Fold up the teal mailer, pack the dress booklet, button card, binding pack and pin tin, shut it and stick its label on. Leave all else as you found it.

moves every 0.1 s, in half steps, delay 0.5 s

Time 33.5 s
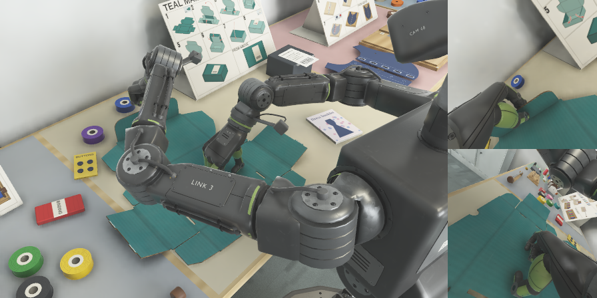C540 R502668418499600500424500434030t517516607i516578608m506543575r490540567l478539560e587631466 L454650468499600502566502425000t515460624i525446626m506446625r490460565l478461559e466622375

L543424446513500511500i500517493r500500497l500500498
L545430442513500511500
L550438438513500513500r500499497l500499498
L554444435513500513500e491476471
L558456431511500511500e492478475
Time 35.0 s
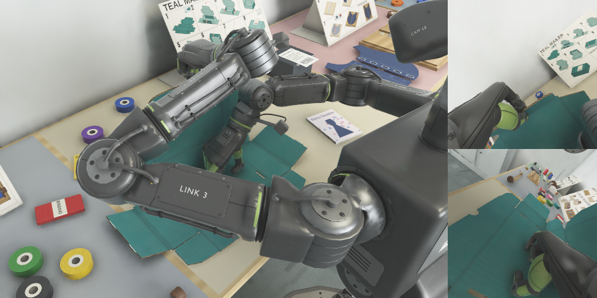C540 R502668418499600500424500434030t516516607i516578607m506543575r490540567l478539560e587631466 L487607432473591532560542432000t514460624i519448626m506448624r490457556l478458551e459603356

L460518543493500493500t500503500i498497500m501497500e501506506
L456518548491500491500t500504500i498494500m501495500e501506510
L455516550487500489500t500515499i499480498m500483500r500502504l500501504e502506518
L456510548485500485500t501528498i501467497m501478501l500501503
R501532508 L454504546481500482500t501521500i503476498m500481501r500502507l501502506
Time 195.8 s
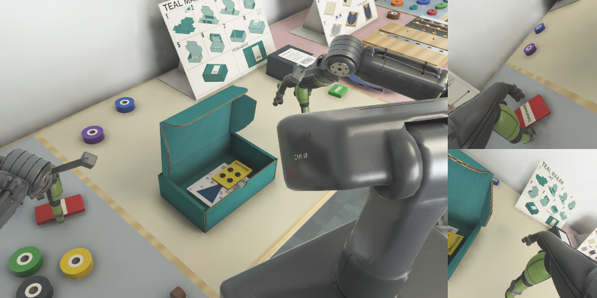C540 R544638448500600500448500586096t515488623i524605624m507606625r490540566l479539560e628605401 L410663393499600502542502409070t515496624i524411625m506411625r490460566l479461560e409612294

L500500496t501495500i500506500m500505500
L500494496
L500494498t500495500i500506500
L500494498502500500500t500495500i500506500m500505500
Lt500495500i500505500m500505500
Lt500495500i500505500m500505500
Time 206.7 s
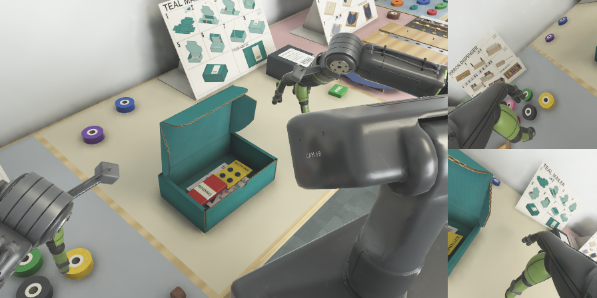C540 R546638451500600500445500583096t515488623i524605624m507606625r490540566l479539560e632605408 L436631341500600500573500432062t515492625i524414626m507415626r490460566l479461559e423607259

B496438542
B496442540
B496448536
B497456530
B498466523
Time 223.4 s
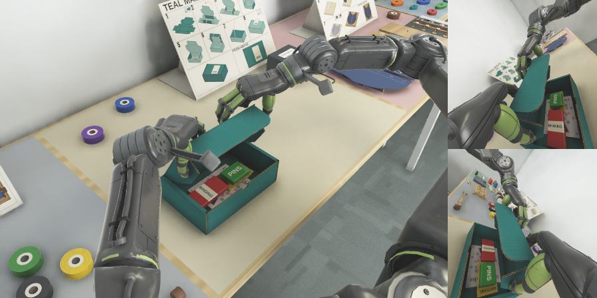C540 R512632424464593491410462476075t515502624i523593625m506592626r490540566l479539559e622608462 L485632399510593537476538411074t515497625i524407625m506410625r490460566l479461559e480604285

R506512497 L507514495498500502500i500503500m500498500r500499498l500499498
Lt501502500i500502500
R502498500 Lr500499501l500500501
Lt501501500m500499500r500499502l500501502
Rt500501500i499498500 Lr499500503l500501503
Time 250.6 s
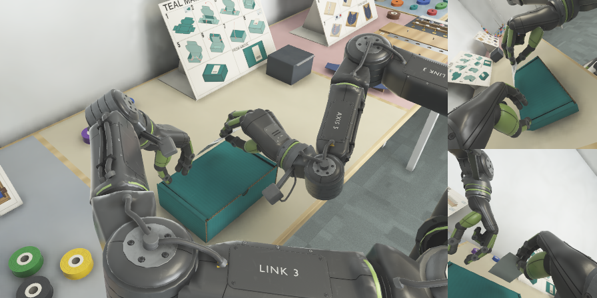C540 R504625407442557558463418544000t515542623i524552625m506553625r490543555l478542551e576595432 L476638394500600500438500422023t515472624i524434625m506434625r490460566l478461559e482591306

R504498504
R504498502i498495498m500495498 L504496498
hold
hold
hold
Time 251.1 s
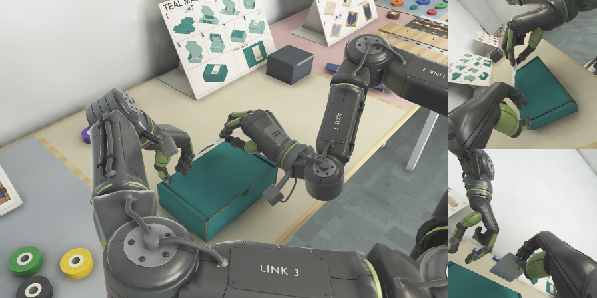C540 R504625406442557558462418544000t515542623i524553625m506554625r490543555l478542551e576595432 L476638393500600500438500422023t515472624i524434625m506434625r490460566l478461559e482591306

R504512500
R504526500
R504528498
R507522495 L506498505
R511520491 L520500520
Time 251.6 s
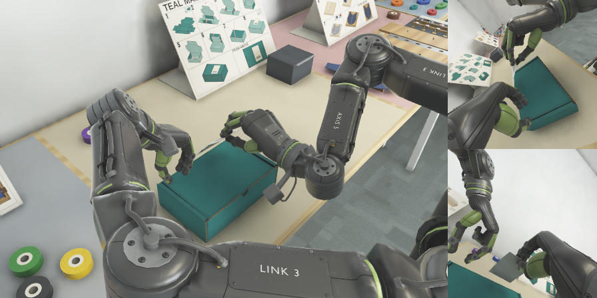C540 R504625407442557557462418544000t515541623i523552625m506553625r490543555l478542551e576595432 L476638393500600500438500422023t515472624i524434625m506434625r490460566l478461559e482590306

R513520487e511576507 L535502537
R517524487e525620510 L551504557
R519526492e526608502 L562508570e507494559
R517526491e519574494 L564508568500502500500e511494559
R515528489502500500500e513552491 L555506557e512498551
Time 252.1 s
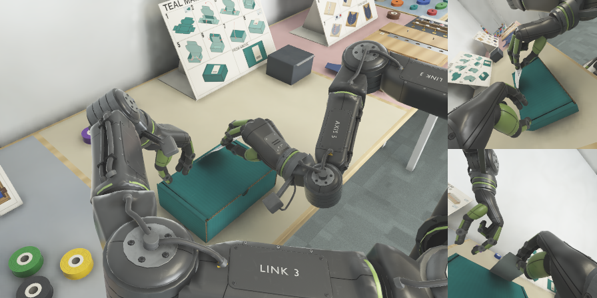C540 R505632406442557557462418544000t515541623i523552625m506553625r490543555l478542551e575600431 L477638394500600500438500422023t515472624i524434625m506434625r490460566l478461559e482591307

R511526491e509538491 L535518535
R507522493e509530493 L515532513
R504516496e506520497 L504534500
L502528498
L502516498
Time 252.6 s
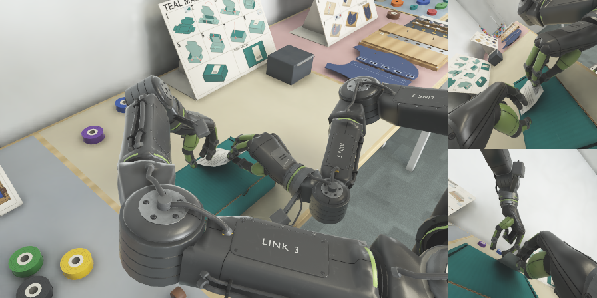C540 R508639403442558557462418544000t515541623i523552625m506553625r490543555l478542551e581624431 L491640410500600500437500422024t515472624i524434625m506434625r490460566l478461559e484589321

Lt500500501
R502498502 Lm500499501
Lt500497500i499502500m500501500
Ri500496499 Lt500492498i499504499m500503499r500500497l501500498
R502496502t500503499i500498499m500498499 Lt500493498
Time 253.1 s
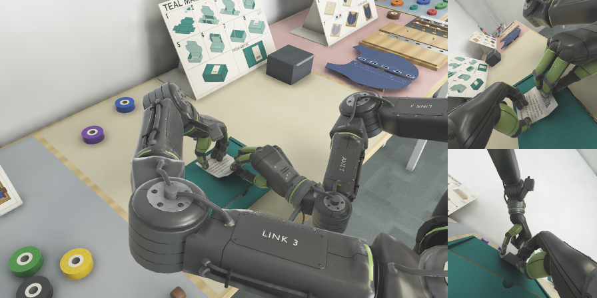C540 R510643401442557558462418543000t515541623i523552625m506553625r490543555l478542551e582628430 L494647414500600501437501422023t515473624i524434625m506435624r490460566l478461559e484593323

R500494504t500499500i500501500m500501500e506510501 Lt500496499i500501500m500501500r500500497l501499497
R500492504t500497500i500503500m500503500e508514499 Lt500498500r500500497
R500492504t500495500i499505500m500505500e508514499 Lt500500501m500498501l500500498
R500492504t500485500i500514500m500513500r500499502l500499501e506512499 Li500498500r500499499l500500499
R500492504t500470500i500520500m500523500r500498506l501498506e506512499
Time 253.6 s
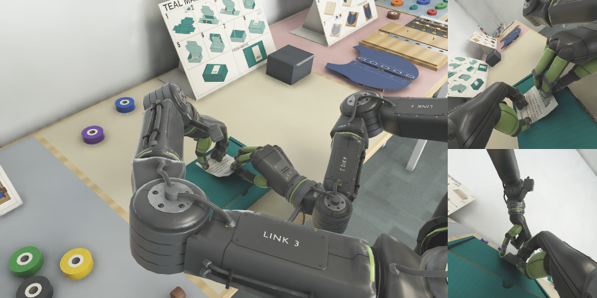C540 R510643401442557558462418543000t515541624i523552625m506553625r490543555l478542551e582628431 L494647413500600500437500422020t515471624i523436625m506436624r490460564l479461558e484593323

R500492502t500465498i500523500m500524500r500498504l500499504e506512499 Lt499501500i500498500r500499501l500500501
R502492500t500469497i500517500r500497504l500499503e504512496 Lr500500502
R507492495t500479496r500498504l500500502e504514496 Lt499501500m500498501l500500502
R513492489e505514494
R515492487t500492499e505516492 Lr500500501
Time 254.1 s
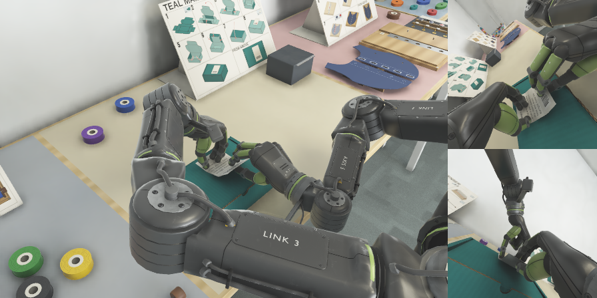C540 R509641402442557558462418543015t515532624i523562625m507562625r490543556l478541551e584632431 L494647413500600500437500422018t516470624i523437625m506436624r490460561l479460555e484592323

R517494485t501496500r500500502l501500502e503518490
R522494482t500500501e503522488
R526494478t500503500r500501502e501518486 Lr500500501l501501501
R526492476493492491500t499503500l500500501
R522494482486480479500t499509501
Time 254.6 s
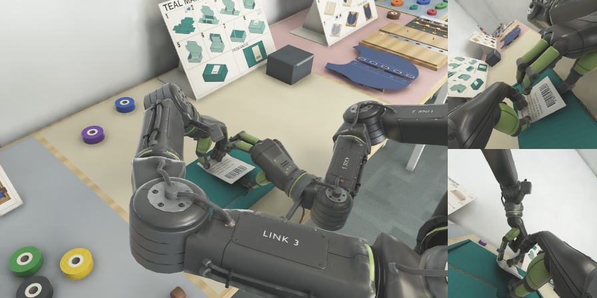C540 R510640402442557558463418543069t516499621i523582625m507583625r490539564l478540557e585635430 L494647414500600500437500422019t516470624i523436625m506436624r490459563l478460557e484592323

R521494486479472466500t499509502
R525494484475466460500l501499501
R534504477472466455500e522498522
R542516474472470453500t500502501e517502514
R549528470474476456500e514512501
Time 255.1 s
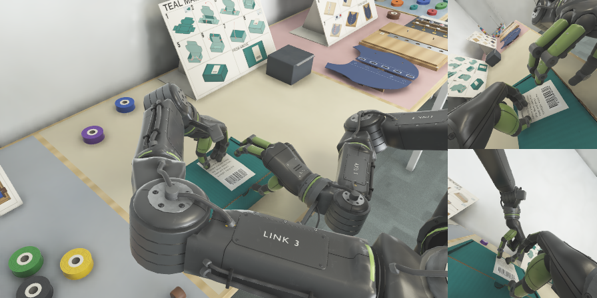C540 R515638396442562553456422544066t516502622i523582625m507583625r490540566l478540559e587638429 L494647413500600500437500422019t516470624i523435625m506436624r490459564l479461558e484593323

R551536470478484458500e508512497
R536526479487492471500e500502500
R517510491
R504500498498500498500
hold
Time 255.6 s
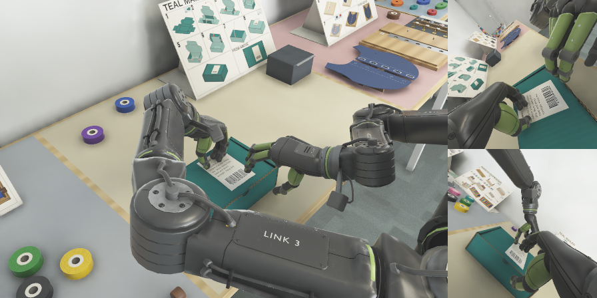C540 R525642389463591520419458541058t515510624i523582625m507583625r490540566l479539560e593639433 L494647413500600500437500422019t516470624i523436625m506436624r490459565l479461558e484593323

hold
hold
hold
R500500500
hold
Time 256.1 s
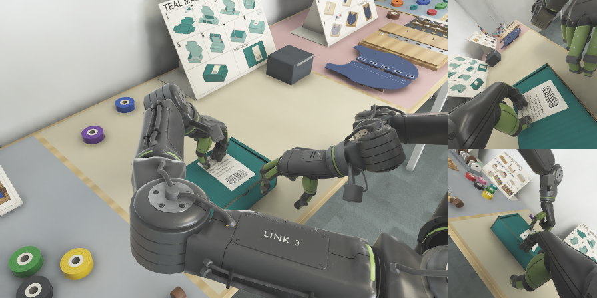C540 R531647385478597510411476539057t515511625i523582625m507583625r490540566l479539560e593640433 L494647414500600500437500422019t516470624i523436625m506436624r490459565l479461558e484593323

R500500500
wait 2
R500518502
R498536504
R498544504
R498540504
R495526508 L502510498
R493510511500502500500 L506508497
R495502506 L515508485
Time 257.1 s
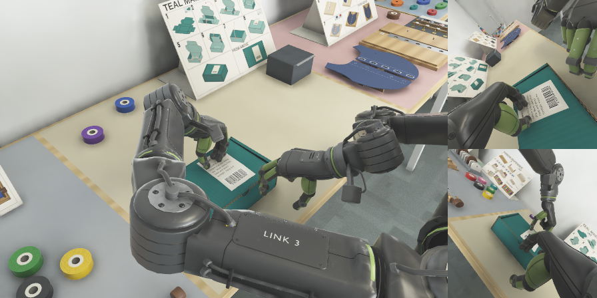C540 R531650385478597510411476539057t515511625i523582625m507583625r490540566l479539560e595642433 L494647413500600500437500422019t516470624i523436625m506436624r490459565l479461558e484593323

L526508474
R502498498 L537510463
L544508458
L546508454e494494459
L544508456e495490461
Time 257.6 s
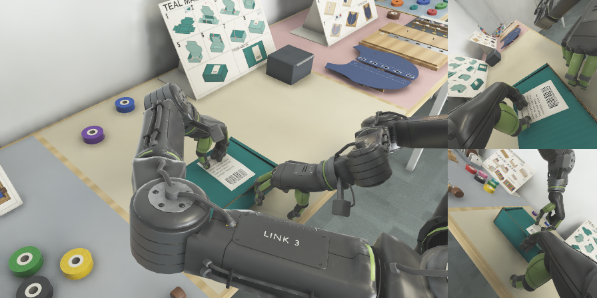C540 R529657387478597510411476540057t515511625i523582625m507583625r490540566l479539560e599644434 L494647413500600500437500422019t516470624i523436625m506436624r490459565l479461558e484592323

L540508461e497494470
L531504471e498498478
L515494491i501499501e500496496
L495484516e503494516
L472478546t501502500r500500502l500500501e506498545
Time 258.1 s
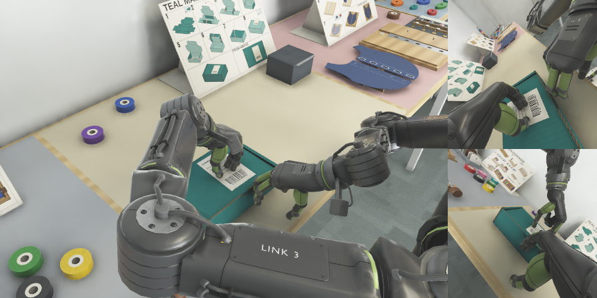C540 R529657387478597510411476540057t515511625i523582625m507583625r490540566l479539560e599644434 L504647404500600501437500422019t514470624i523435625m506436624r490459565l479461558e482590311

Re500494504 L456482568e510506565
R502498500 L460492561e511508561
L481496530e505508529
Le501502506
hold
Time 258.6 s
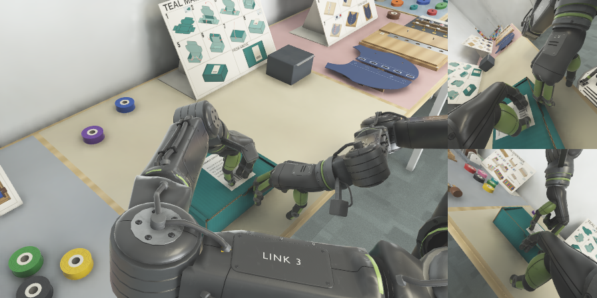C540 R529657387478597510411476540057t515511625i523582625m507583625r490540566l479539560e598644434 L507646402500600500437500422021t515471624i524434626m506435625r490459565l479461558e483589313

hold
hold
L486500523
R502496500 L472500540
L479506530
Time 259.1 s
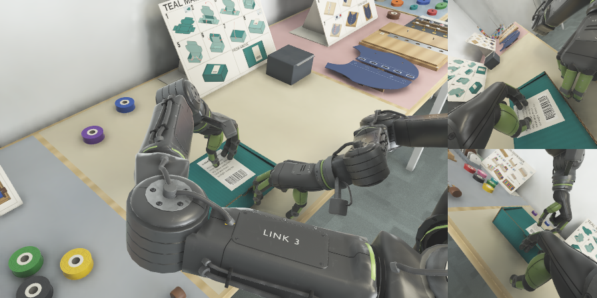C540 R529657387478597510412476540057t515511625i523582625m507583625r490540566l479539560e598644434 L500644412500600500437500422023t515472624i524434626m506434625r490459566l479461559e484590321

L493512511
L500516500
L502516496
L513512485i500499500
R500500502 L529512472m500499501e492494473
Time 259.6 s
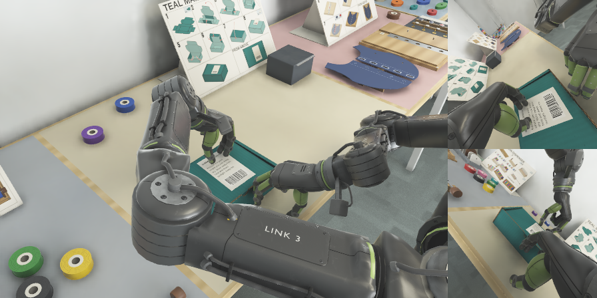C540 R529657387478597510411476540057t515511625i523582625m507583625r490540566l479539560e598644434 L497644417500600500437500422023t515472624i524434626m506434625r490459566l479461559e485591326

L540512459t500500501e491486467
L546512454t501501501i500498500m501498501
L551510450m501497501
L550510452
L544510458
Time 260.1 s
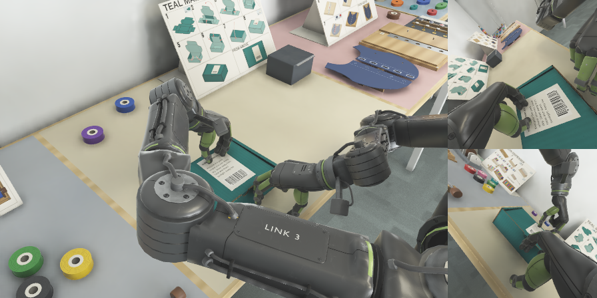C540 R529657387478597510411476540057t515511625i523582625m507583625r490540566l479539560e598643434 L497647417500600501437501422022t514472624i524435625m506435625r490459566l479461559e485592324

R502496500 L535506463m500497502
R508488499 L518492474
R518476502500502500500 L498474480t503501500i500501500
R532466519498506498500 L476456474t501500500e500478472
R547458538496510496500 L459448460m500501499e500480456
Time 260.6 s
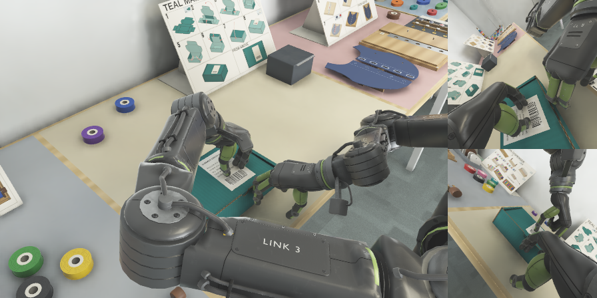C540 R529657387478597510411476540057t515511625i523582625m507583625r490540566l479539560e598644434 L509647406500600501437501422023t514472624i523434625m506435625r490459566l479461559e483589314

R559452559497514492500e529470539 L443452445m500502499e499494440
R566450574495516490500e541438564 L430456432e500500432
R559450584495512490500e561410580 L423462421e504502430
R548450589495506490500e583396580 L425466417e506506430
R532452597495496488500e603408565 L427470415e508506434
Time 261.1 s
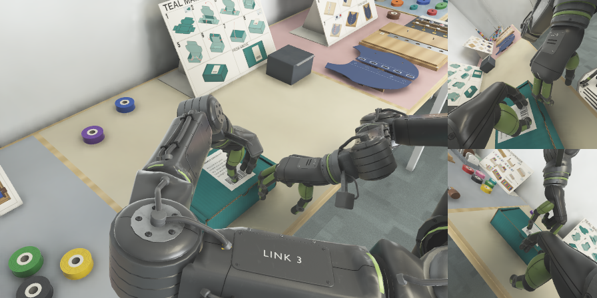C540 R534652390479597510412477543057t515511625i523582625m507583625r490540566l479539560e600642437 L508641398500600500437500422024t516473624i524434625m506432626r490459566l479461559e482586306

R517454604495486488500e609436544 L429476413e509508441
R505452607493480489500 L441480422e510508453
R501454606493478489500 L452484435e509504465
R500460592495480492500 L473490463
R499468574497484494500
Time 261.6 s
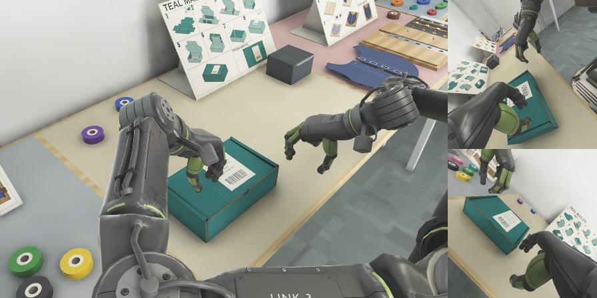C540 R549639411489599507415487551057t515511625i523582625m507583625r490540566l479539560e619620455 L488631378500600501437501422023t516472624i524434625m506434625r490459566l479461559e484587286

R502482542498490496500
R503494514
hold
hold
hold
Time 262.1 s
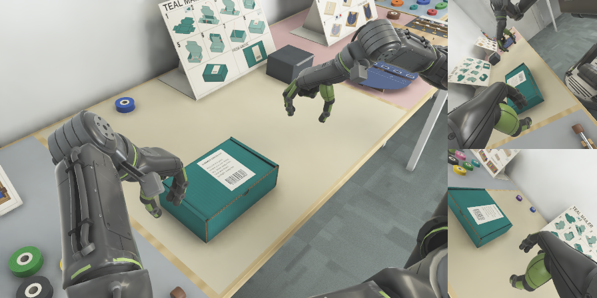C540 R550627437499600500406499535057t515511625i523582625m507583625r490540566l479539560e637611459 L475627362500600500437501422023t516472624i524434625m506434625r490459566l479461559e486588277

hold
hold
hold
hold
hold
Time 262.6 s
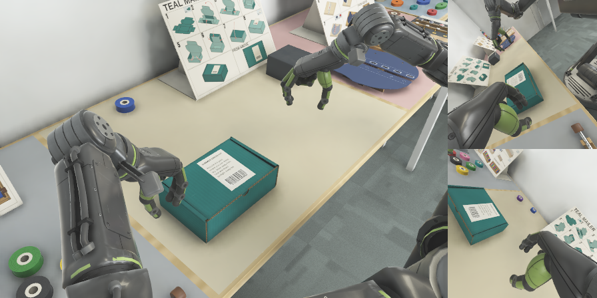C540 R550626441500600500405500533057t515511625i523582625m507583625r490540566l479539560e637611459 L475627362500600500437500422023t516472624i524434625m506434625r490459566l479461559e486588278

hold
hold
hold
hold
hold
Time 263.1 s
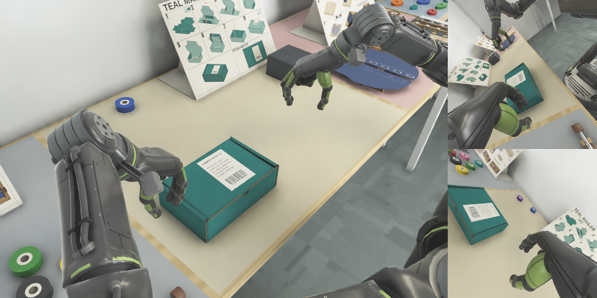C540 R550626441500600500405500533057t515511625i523582625m507583625r490540566l479539560e637611459 L475627362500600500437500422023t516472624i524434625m506434625r490459566l479461559e486588278

hold
hold
hold
hold
hold
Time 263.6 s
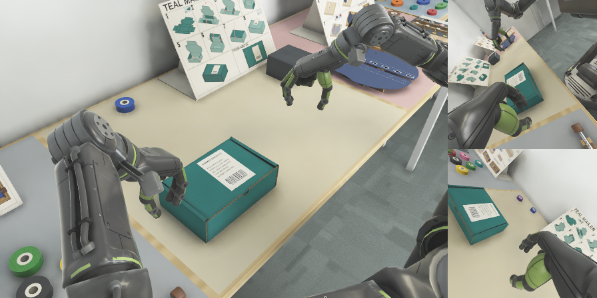C540 R550626441500600500405500533057t515511625i523582625m507583625r490540566l479539560e637611459 L475627362500600500437500422023t516472624i524434625m506434625r490459566l479461559e486588278

done
